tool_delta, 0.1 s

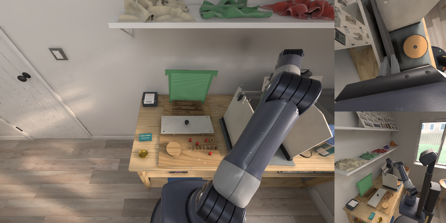R 586 472 523, 31 95 -2, -4 0 -100, 7. Base. Head 0 49. Camera 786, 0 75 66, 100 0 0

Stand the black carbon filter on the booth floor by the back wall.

R500500502500500500510 B500500500
